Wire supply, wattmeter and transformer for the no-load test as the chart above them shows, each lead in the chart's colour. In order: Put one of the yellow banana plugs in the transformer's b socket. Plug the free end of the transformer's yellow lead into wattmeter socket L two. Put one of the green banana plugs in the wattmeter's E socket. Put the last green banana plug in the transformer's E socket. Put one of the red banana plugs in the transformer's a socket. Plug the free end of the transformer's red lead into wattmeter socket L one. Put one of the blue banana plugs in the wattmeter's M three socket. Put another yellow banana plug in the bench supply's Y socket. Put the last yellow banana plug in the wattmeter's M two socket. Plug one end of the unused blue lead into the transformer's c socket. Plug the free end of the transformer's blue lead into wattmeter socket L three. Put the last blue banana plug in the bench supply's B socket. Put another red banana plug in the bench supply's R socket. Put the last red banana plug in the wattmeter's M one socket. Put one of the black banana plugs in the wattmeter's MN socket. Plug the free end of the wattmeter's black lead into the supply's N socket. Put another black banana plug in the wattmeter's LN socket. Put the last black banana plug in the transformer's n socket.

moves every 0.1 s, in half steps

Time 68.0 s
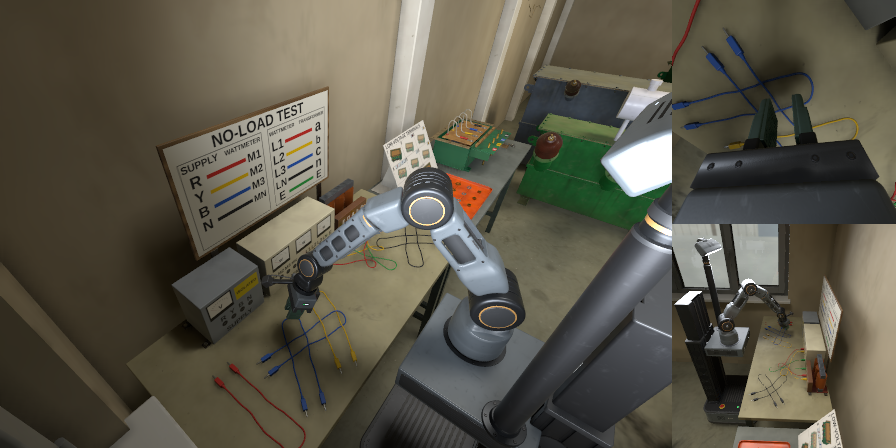C539 R469697388464593489469499595022e544591380

R466508382499448499500
R469518391499452499500
R473526406500458500500
R483528437499472501500
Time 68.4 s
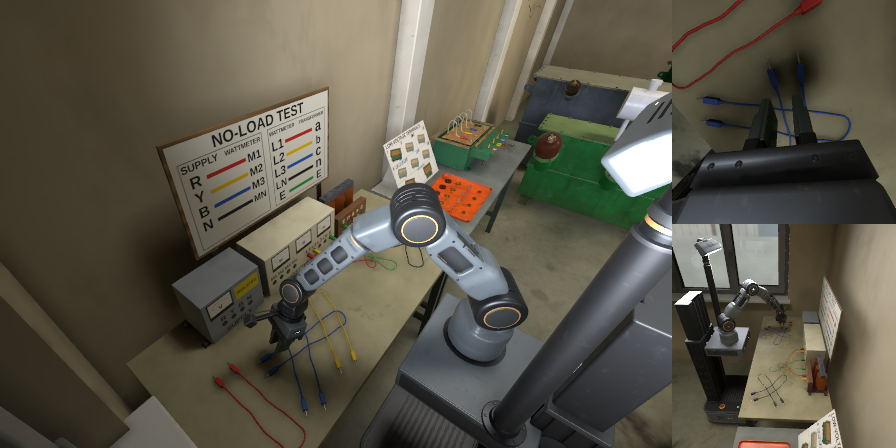C539 R463700367470593478441500581022e537596372

R492526468499486501500
R497518489
R497508494499498499500
hold
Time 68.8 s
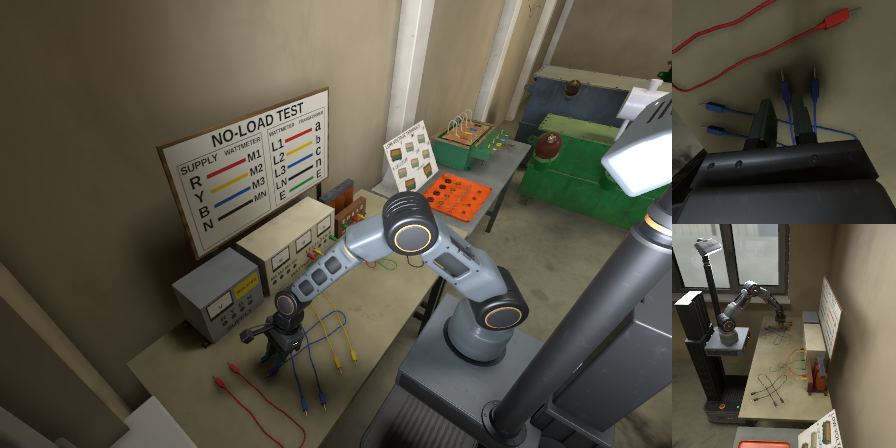C539 R461704361472593475433500575022e535599371

R500502500
hold
hold
hold
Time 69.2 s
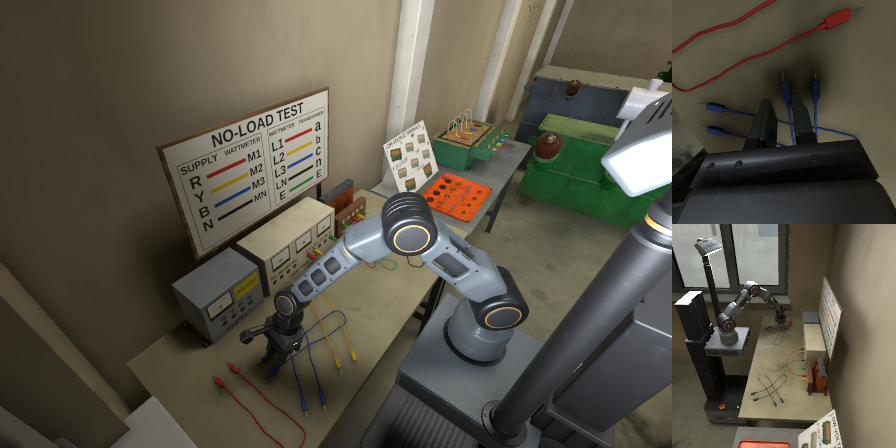C539 R461705361472593475433500574022e534599371

R500516500
R501534499
R501548501501502501500
R501550501
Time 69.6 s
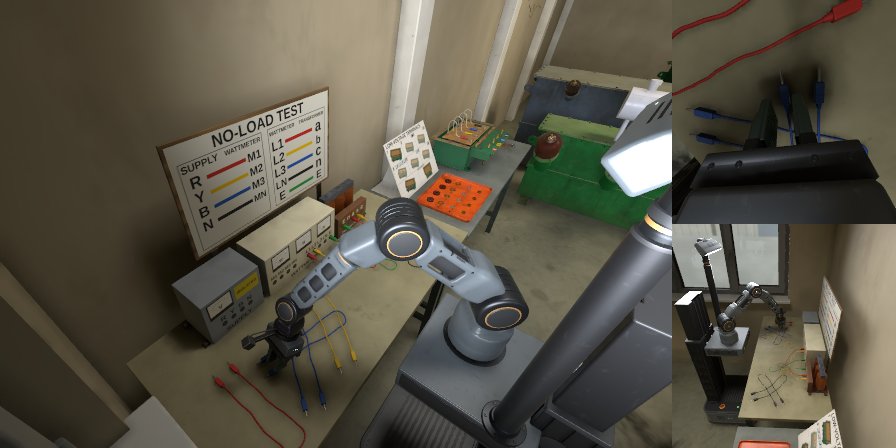C539 R461712361472593475434500575022e532602371

R503540500500502500500
R500526500
R500512500
hold
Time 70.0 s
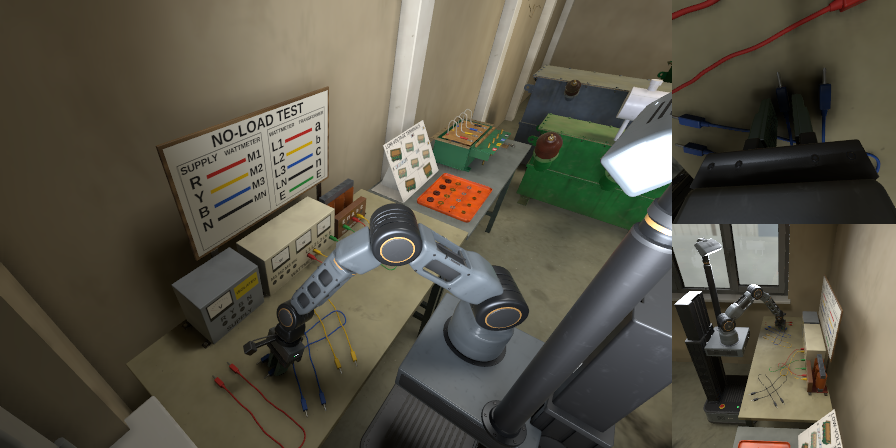C539 R461717361472593475434500575022e529606371

R500502500
R500502500500500500478
hold
hold
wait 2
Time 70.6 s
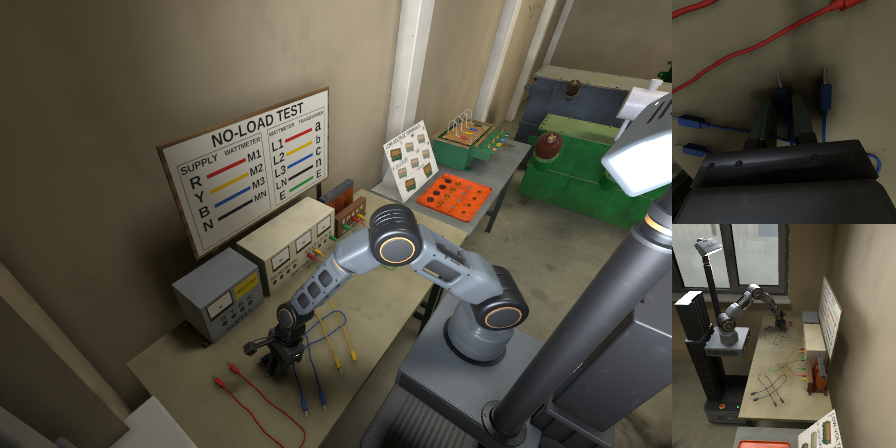C539 R461717361472593475434500575022e529606371

hold
hold
hold
hold
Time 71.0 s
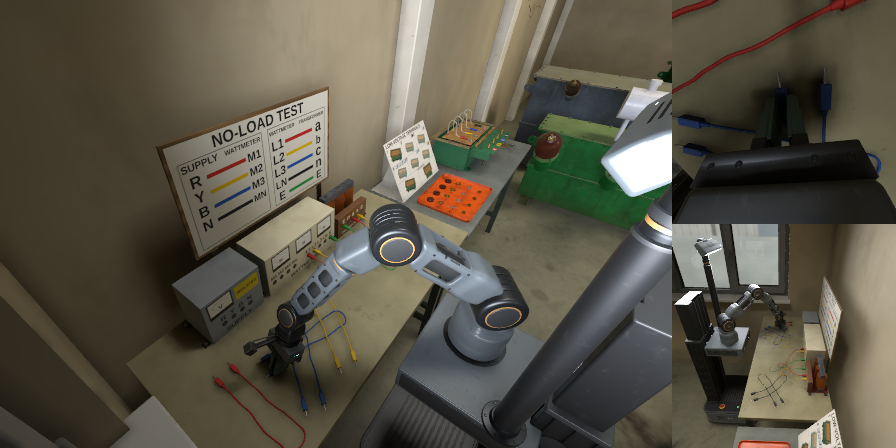C539 R461717361472593475434500575011e529606371

hold
R501472501
R502446507500504500500
R505428524500514500500
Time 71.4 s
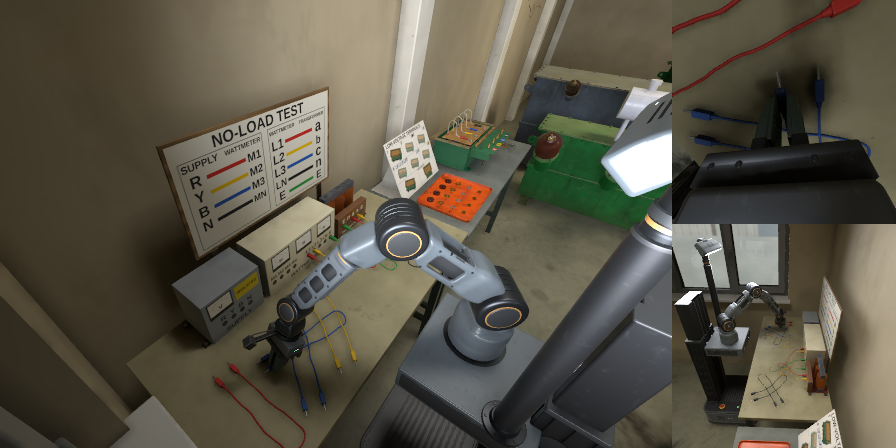C539 R461710362471593476436500577011e531603371

R508428544500526500500
R516450570500542500500
R521474591500556500500
R524490603500562500500
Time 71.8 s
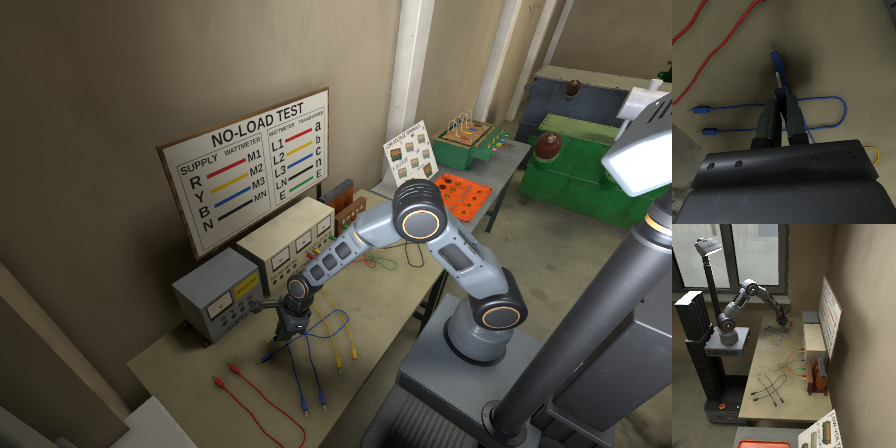C539 R465701378465593487465500594011e539594375

R524492605500564500500
R524494605500564500500
R526494604500562500500
R526494604500562500500
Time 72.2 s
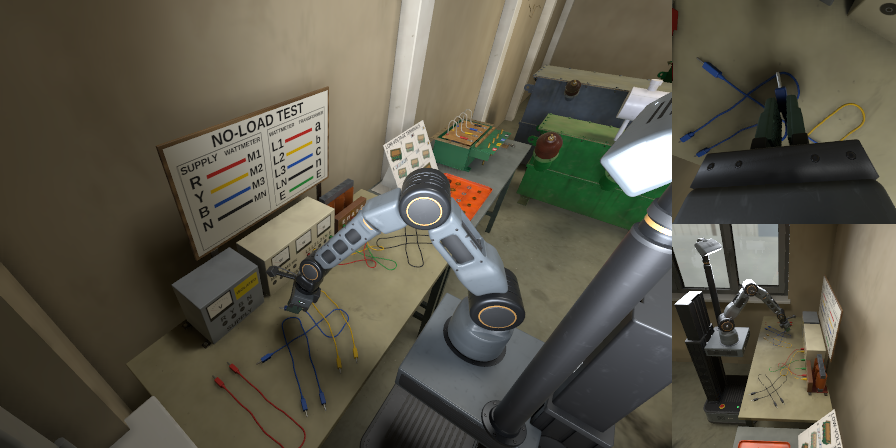C539 R470699400463593504511501599011e544592382

R526496604500564500500
R524498603500562500500
R518504600500558500500
R504522589500546500500
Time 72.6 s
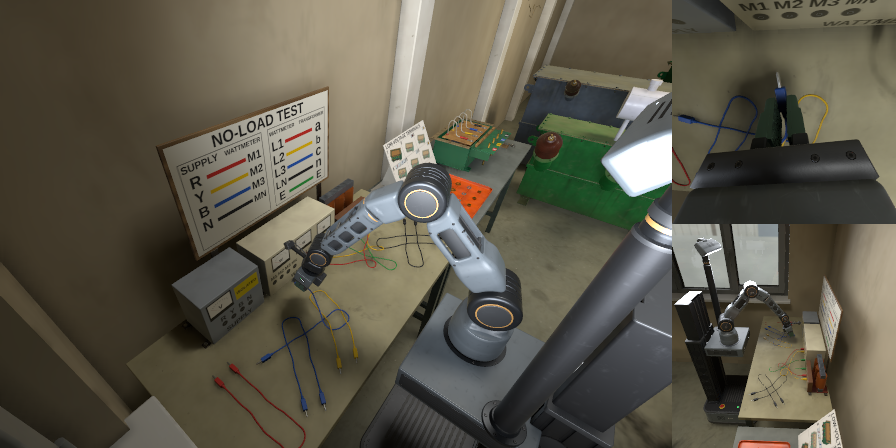C539 R475700422468593519552501585011e545592388

R487540575503532500500
R480540550503518500500
R481530526
R488516510
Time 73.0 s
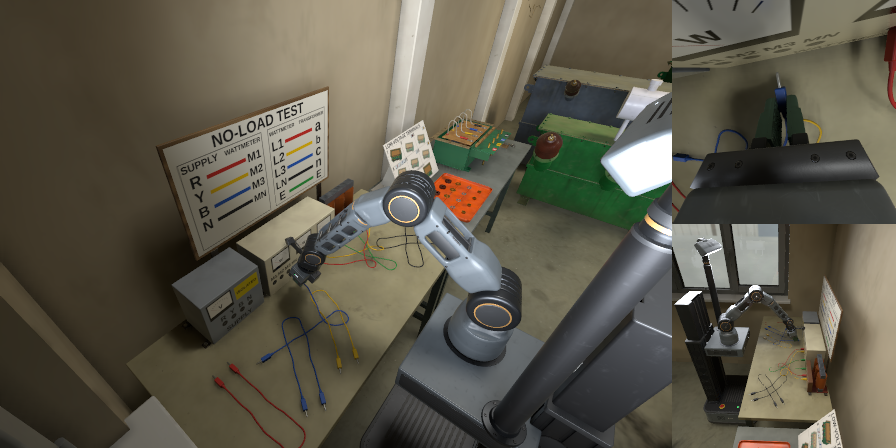C539 R471707431470593523562500579011e539600394

R494508503
R499504501
hold
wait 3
R499498501
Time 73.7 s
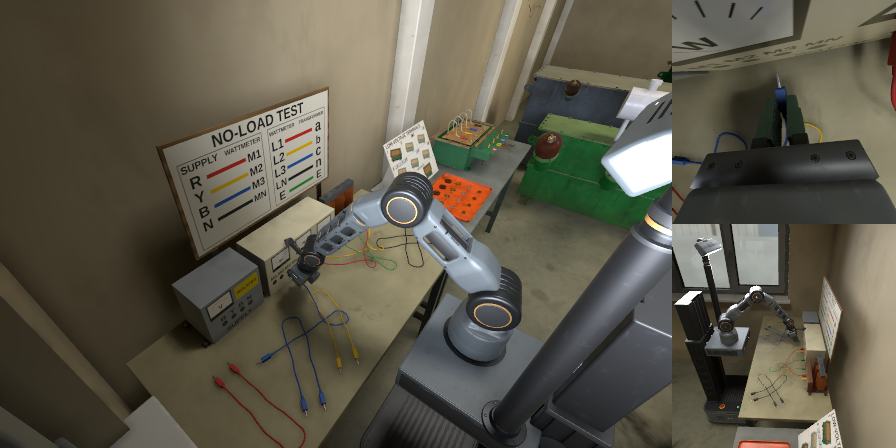C539 R471708431470593523562500579011e539601394

R499498507
R499498510
R499498510
R499498510
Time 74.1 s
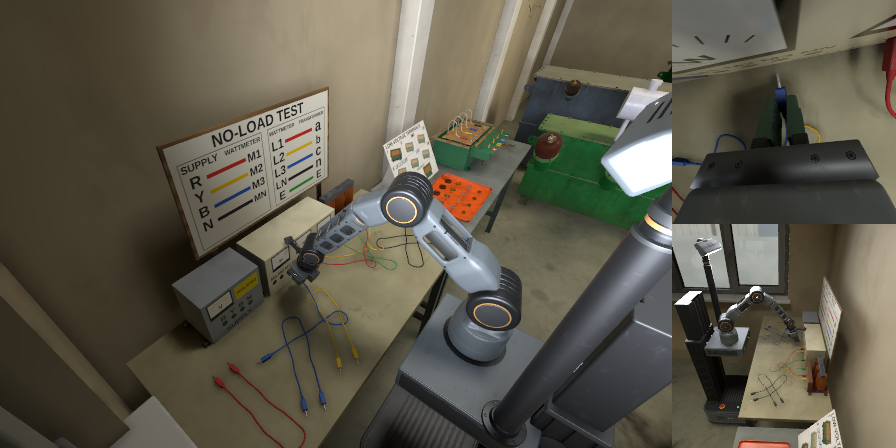C539 R471707433470593523562500579011e539601395

R497498511
R496498510
R495498509
R493498507
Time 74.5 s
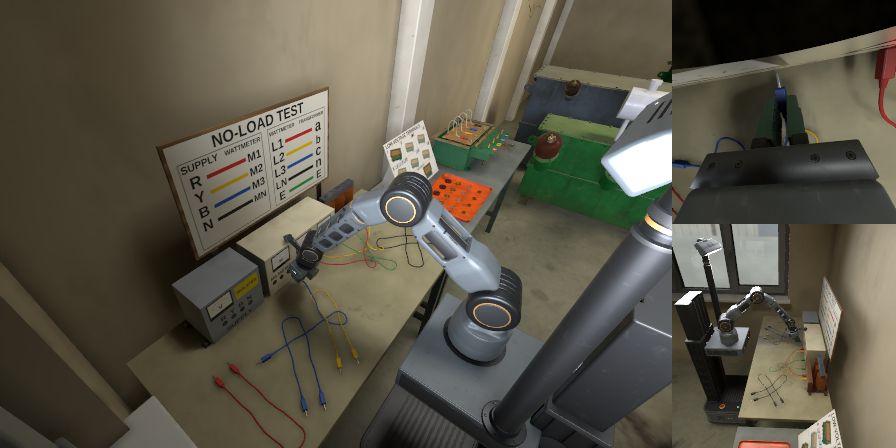C539 R470707435470593523562500579011e538602396

R493500507
R493500507
R492500506
R490500507
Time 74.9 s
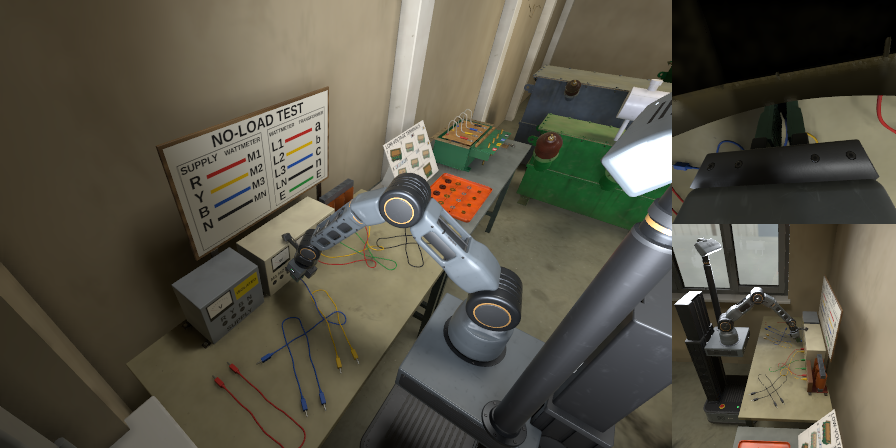C539 R469707436470593523562500579011e538603397

R489500509
R488500510
R489500509500500500500
R488500510
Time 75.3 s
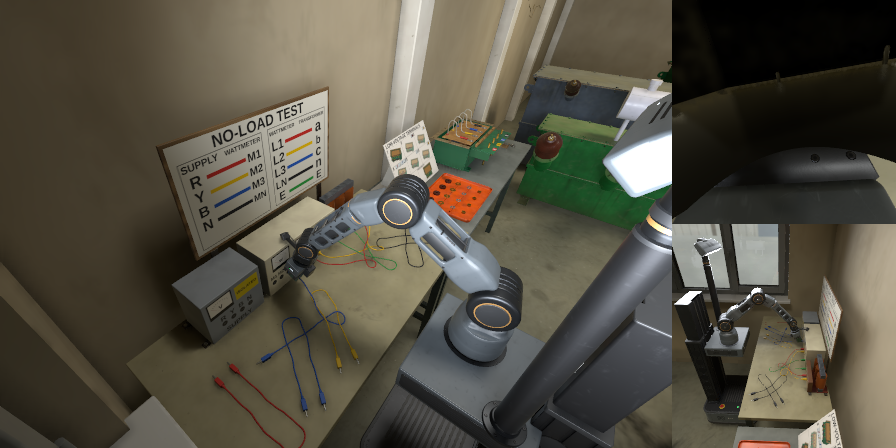C539 R467707437471593523562500579011e537604397

R486502512
R483502515
R485502513
R485500513
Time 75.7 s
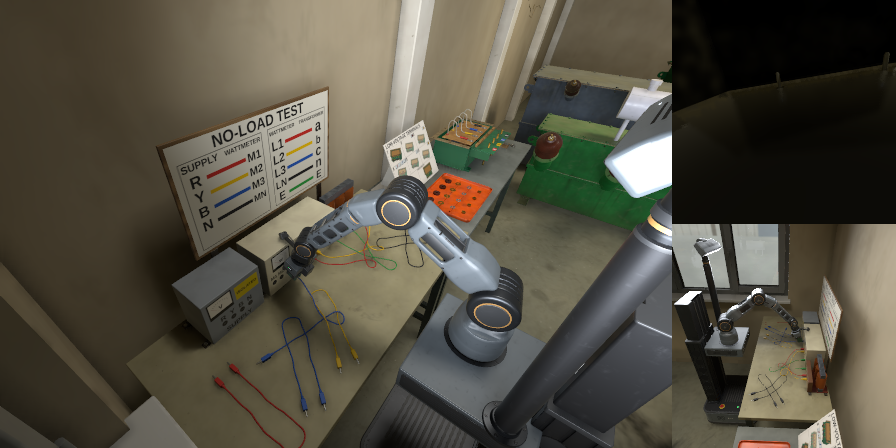C539 R466707438471593522561500579011e536605398

hold
hold
R493500507
R500498500502500504511
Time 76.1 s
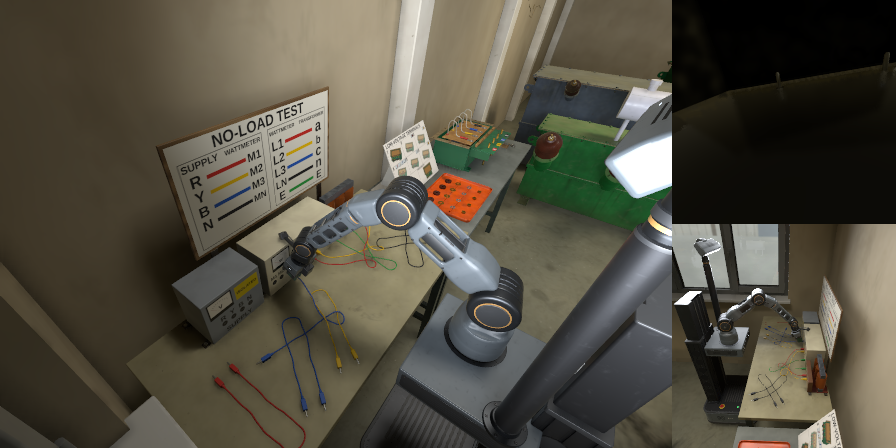C539 R466707438472593522561500579011e537605398

R501498499
hold
R501498499
R500496497
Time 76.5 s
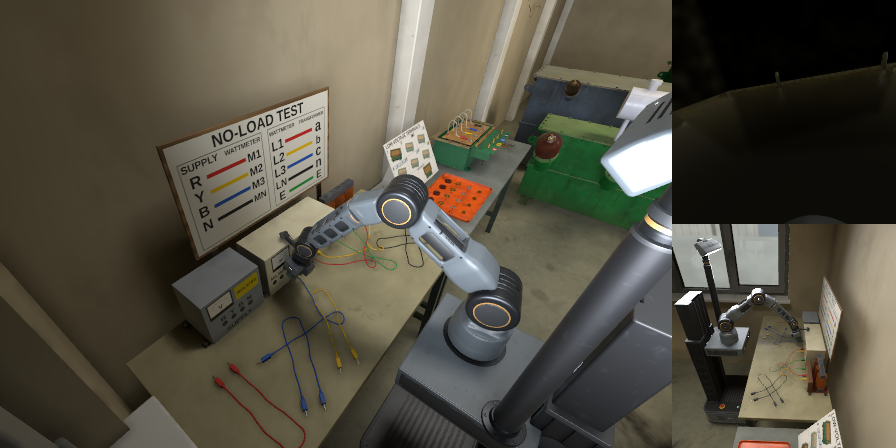C539 R467706438471593522562501579022e537604398

R508478491
R519458482501498501500
R530448468501488501500
R537454452501474499500
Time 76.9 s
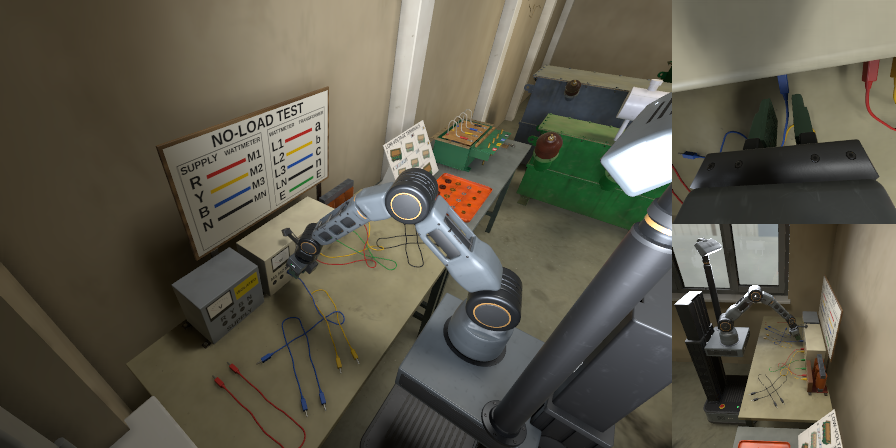C539 R470699434469592522559500581022e542597394

R538472442500454497500
R532492437500438497500
R528502436500432500500
R528504433500432500500
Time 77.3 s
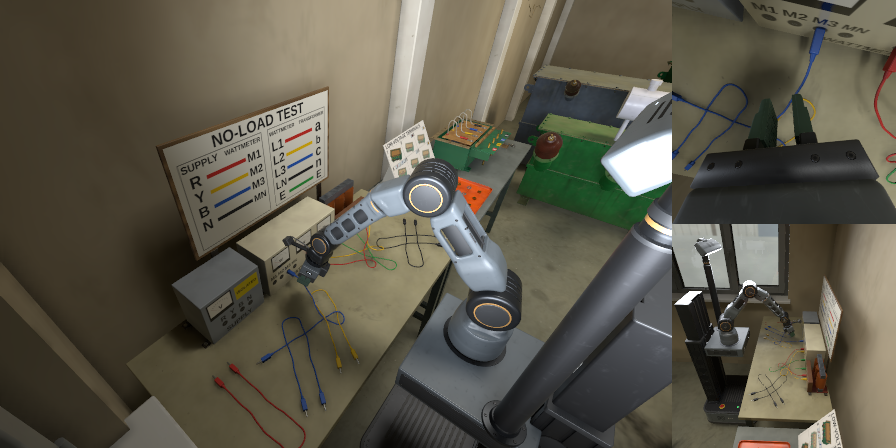C539 R477696420463593508522500598022e549590390

R529504434500430500500
R529504434500430497500
R531504433500430497500
R531504433499430499500
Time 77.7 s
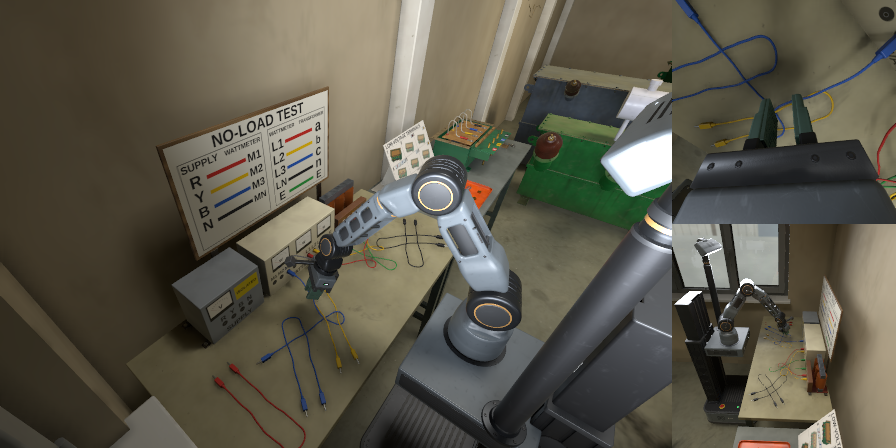C539 R483697406464593490471500596022e552587387

R529504434499430499500
R531504435499432499500
R532502434500432500500
R532502434500430500500
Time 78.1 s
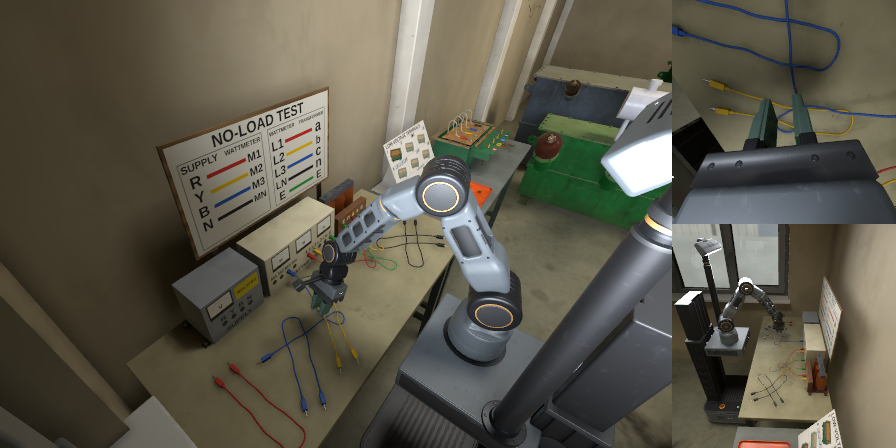C539 R490697392474593474428500570022e553586385

R531502435499430499500
R532504437499432499500
R535506437499432499500
R534508438500432500500
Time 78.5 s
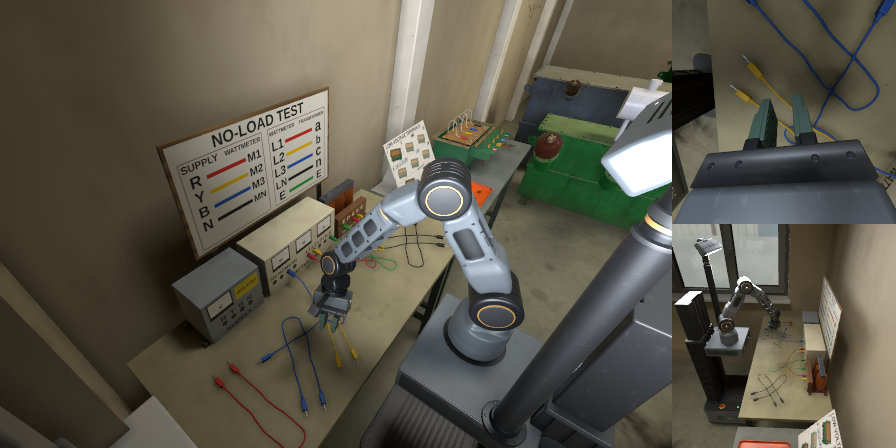C539 R497698378491593464403500525022e552586381

R530514443500438500500
R526522453499448499500
R518526470499466499500
R508524486500482500500
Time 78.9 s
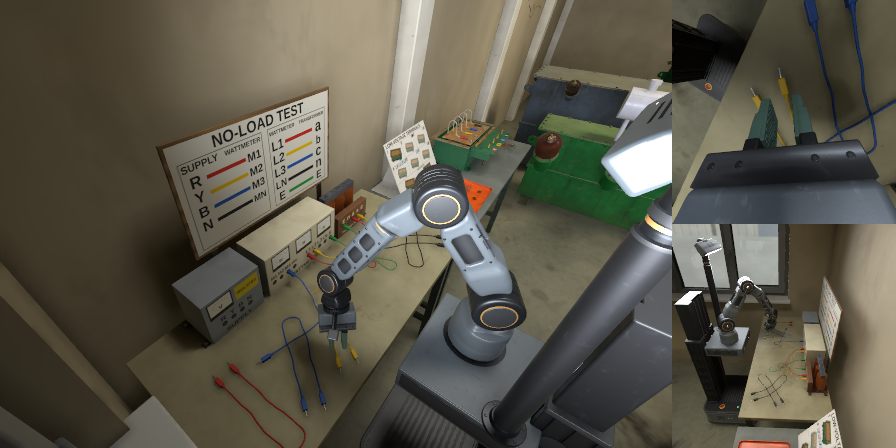C539 R502702369504593463401500489022e548588377

R503516494500492500500
R501508499
R500504500
hold
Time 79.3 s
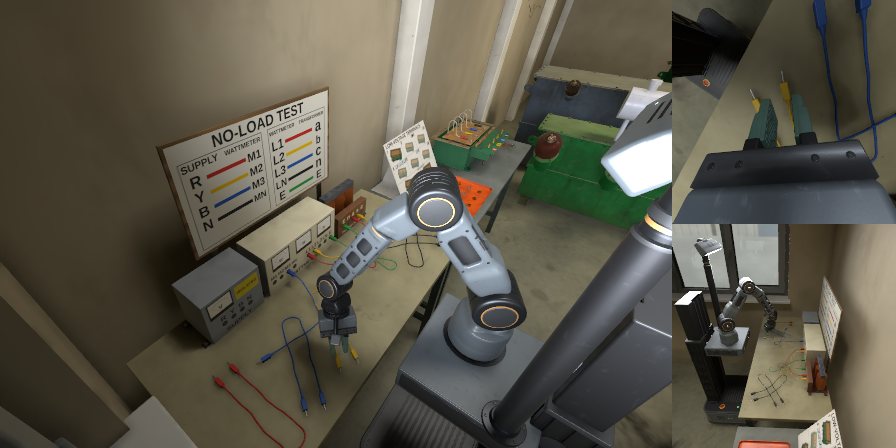C539 R503705367506593463401500483022e546589377

R500500500
hold
hold
R500516500500498500500
R500534500
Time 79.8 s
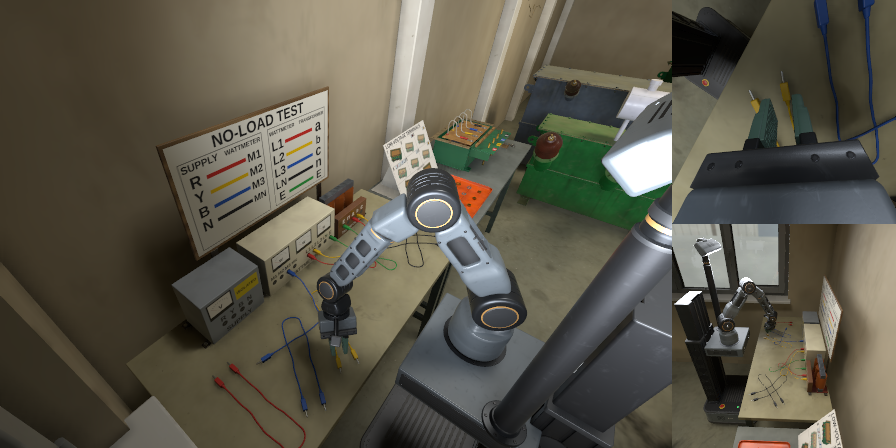C539 R503707367506593463401500483022e546589377

R500548500500498500500
R500550500500498500500
R501540499
R500526500
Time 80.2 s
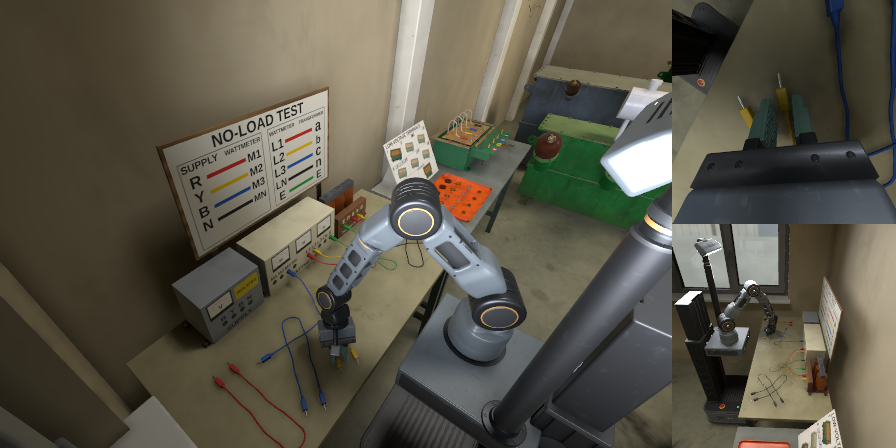C539 R503716367507593463402500482022e539595378

R501512501
R501504501
R500502500
hold
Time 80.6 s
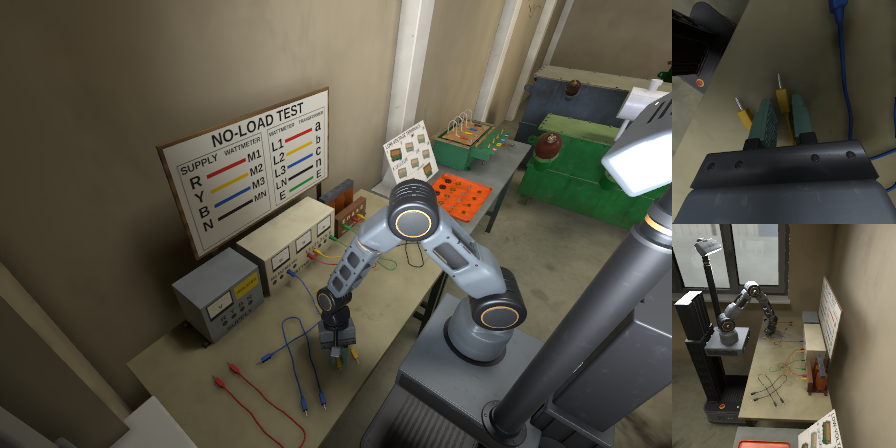C539 R503717367507593463402500482022e538596379

R500500500
R500500500500500500478
hold
R500500500
hold
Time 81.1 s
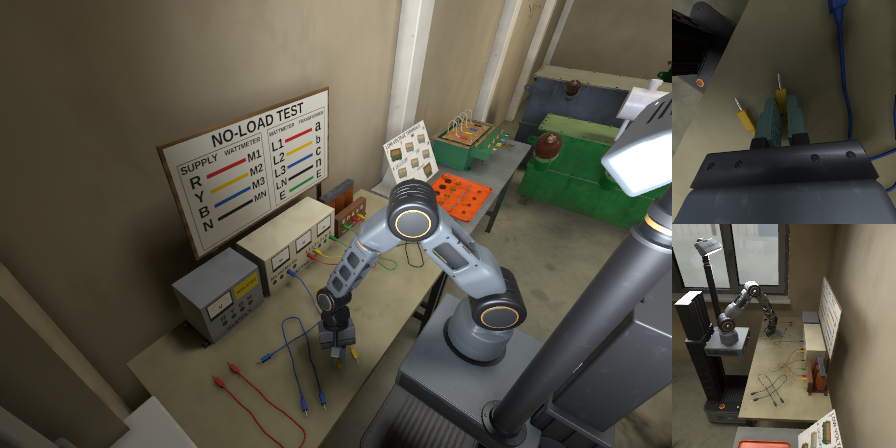C539 R503717367507593463402500482011e538597378

hold
hold
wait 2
R500472500
R496444502500504500500
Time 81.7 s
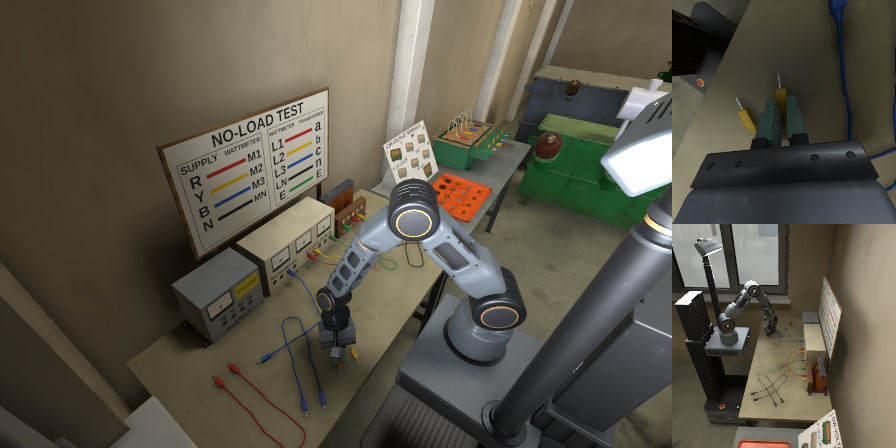C539 R503717367507593463402500482011e539595378

R483428503500518500500
R468430505500534500500
R452452507500550500500
R441478510500564500500
